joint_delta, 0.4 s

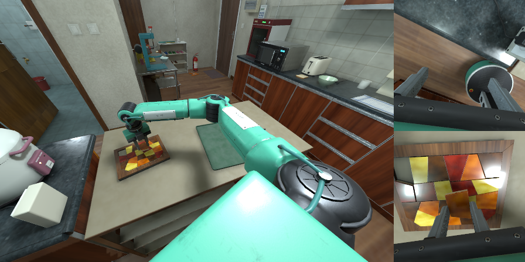R joints 80 25 -87 82 -98 88 56, 659 -105 903, -1 0 -100, 1 -100 0, 37. L joints 102 78 -92 109 96 -98 31, 498 465 1057, 0 0 -100, 0 -100 0, 110. Torso joints 630. Base. Head -38 42. Camera 122 -49 1428, 59 -45 -67, -61 -79 0

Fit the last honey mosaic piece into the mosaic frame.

R503349501295488485518463 L500500500500500500500500 B500500500
